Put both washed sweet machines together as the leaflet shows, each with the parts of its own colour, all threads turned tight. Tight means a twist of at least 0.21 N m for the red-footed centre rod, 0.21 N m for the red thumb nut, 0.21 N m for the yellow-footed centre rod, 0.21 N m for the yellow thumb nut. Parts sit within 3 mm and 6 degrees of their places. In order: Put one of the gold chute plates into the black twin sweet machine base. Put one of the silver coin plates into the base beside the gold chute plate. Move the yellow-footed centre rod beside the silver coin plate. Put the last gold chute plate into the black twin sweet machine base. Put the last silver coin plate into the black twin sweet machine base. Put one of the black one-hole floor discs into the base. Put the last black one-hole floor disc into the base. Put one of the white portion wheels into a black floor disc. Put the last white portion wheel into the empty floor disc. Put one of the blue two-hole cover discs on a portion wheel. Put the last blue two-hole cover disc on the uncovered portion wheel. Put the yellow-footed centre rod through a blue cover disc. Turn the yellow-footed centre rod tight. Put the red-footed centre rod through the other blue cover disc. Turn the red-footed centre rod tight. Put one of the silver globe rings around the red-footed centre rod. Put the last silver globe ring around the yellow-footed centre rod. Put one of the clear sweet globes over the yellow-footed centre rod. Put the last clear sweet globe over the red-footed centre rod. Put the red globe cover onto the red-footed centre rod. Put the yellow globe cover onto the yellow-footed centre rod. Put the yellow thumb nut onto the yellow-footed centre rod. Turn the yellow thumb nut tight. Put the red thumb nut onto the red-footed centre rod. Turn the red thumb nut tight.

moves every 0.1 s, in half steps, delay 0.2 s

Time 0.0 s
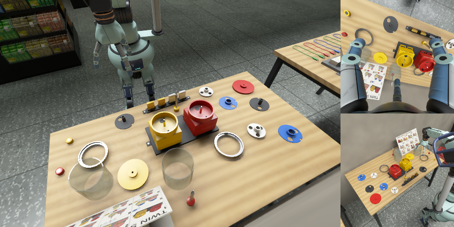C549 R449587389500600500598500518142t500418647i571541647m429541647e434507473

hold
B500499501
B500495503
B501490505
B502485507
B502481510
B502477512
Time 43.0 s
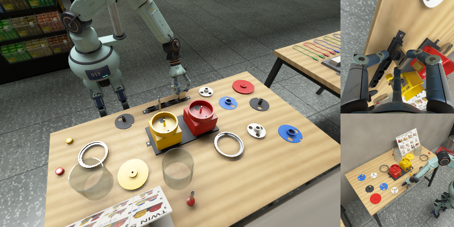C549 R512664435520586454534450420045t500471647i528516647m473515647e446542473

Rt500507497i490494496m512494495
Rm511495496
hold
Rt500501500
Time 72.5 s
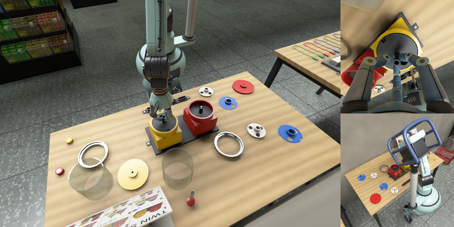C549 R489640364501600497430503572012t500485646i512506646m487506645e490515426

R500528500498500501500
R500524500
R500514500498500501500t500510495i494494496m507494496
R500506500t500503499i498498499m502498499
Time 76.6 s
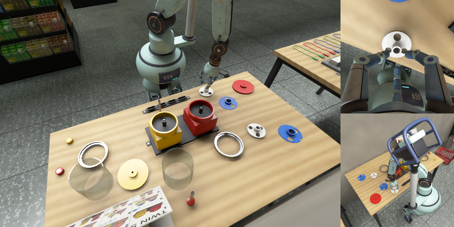C549 R551662446488599508409492460040t500472646i524514646m476514647e536517449

R502508499
R504520499
R506534498
R506542498
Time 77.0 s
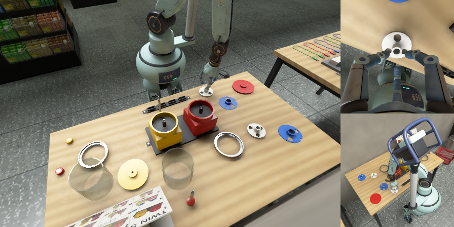C549 R552664446489599508409493460040t500472646i524514646m476514647e537517449

R504536499
R500524500
R500512500
hold
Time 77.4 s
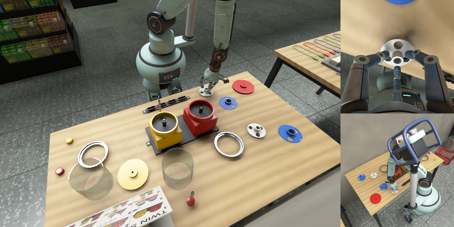C549 R553672446488599508409493460040t500472646i524514646m476514647e542524445

hold
Rt500506500i495497500m505497500
Rt500512500i490494500m510494500
Rt500511500i490494500m510494500
Rt500504499i494497498m506496498
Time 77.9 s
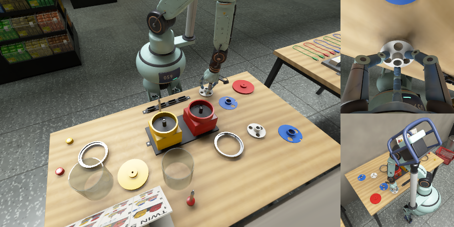C549 R553672446489599508409493460035t500475647i522513647m478513647e543525445

Rt500507495i489494493m511493493
Rt500513492i482490489m518489488
Rt500515493m519490489
Rt500514493m518491490
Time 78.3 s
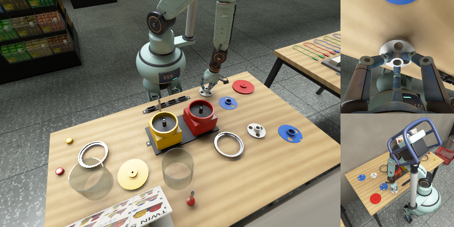C549 R553672446489599508409493460023t500480646i517509646m483509646e543525445

hold
Rt500513494i483490490
hold
R498498501
R495490497
R490482493
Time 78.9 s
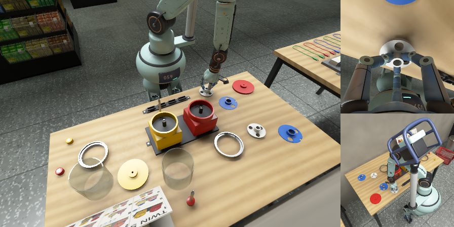C549 R553672446489599508409493460022t500481645i516509645m483509645e543525445

R470472482500504500500
R447462469500508500500
R431454455500510500500
R422452445500510500500
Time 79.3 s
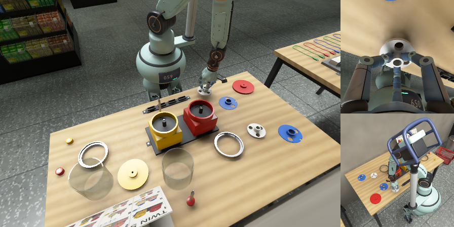C549 R549669444489599508408493461022t500481645i516509645m483509645e539522444

R421452442500512500500
R421448435500512500500
R424450432501512502500
R428450429499512502500i484489490
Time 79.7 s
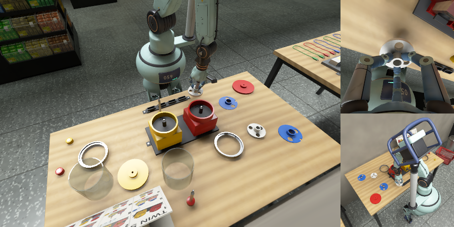C549 R531657431491599509405494470022t500481645i516509645m483509645e522512442

R431450426499512502500
R434450421501512502500
R439452420501512502500
R442450415499512502500
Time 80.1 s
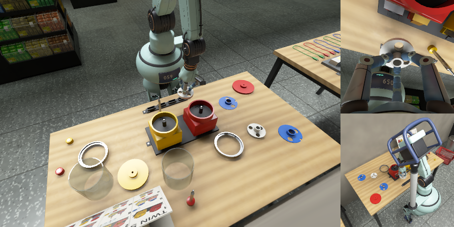C549 R515646415492599510402494479022t500481645i517509645m483509645e507506443

R445450412499512502500
R449454411501512502500
R453458408500514500500
R456460404498514501500
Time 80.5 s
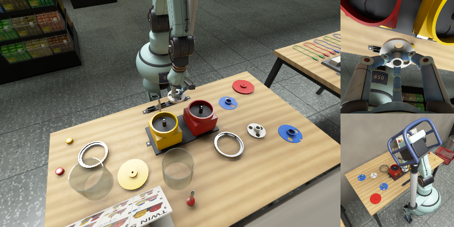C549 R503635397493599511401494489022t500481645i517509645m483509645e498504443

R459468401499512502500
R463480400501512502500
R471504413501510502500
R478524431498508501500
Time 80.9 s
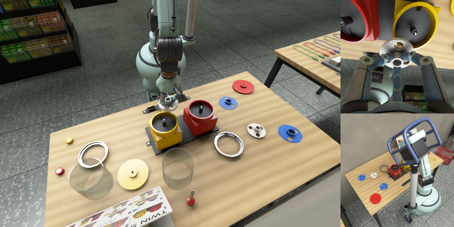C549 R493627376494599512400494499022t500481645i517509645m483509645e494508436

R489530462498504501500
R499526488
R501516498
hold
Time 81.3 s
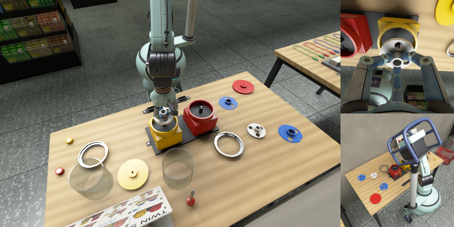C549 R489632363494599512400494504022t500481645i517509645m483509645e492516425

hold
hold
hold
R498508501496496499500
R498516501493494498500
